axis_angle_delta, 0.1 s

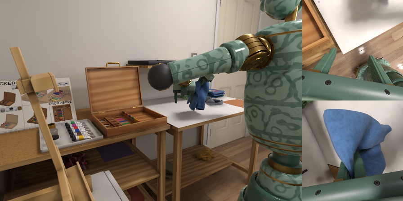R 605 -24 208, 57 5 -82, -82 -7 -57, 8. L 425 237 161, 38 -27 -88, -58 -81 0, 70. Base. Camera -382 841 397, 87 -44 -23, -45 -89 0

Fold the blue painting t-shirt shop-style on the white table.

right position: 2.8 1.6 -0.9; rotation: -0.18 0.98 0.00 2.5; gripper: 0.4
left position: 0.0 0.0 0.0; rotation: -0.94 -0.12 -0.32 0.1
base: 0.0 0.0 0.0
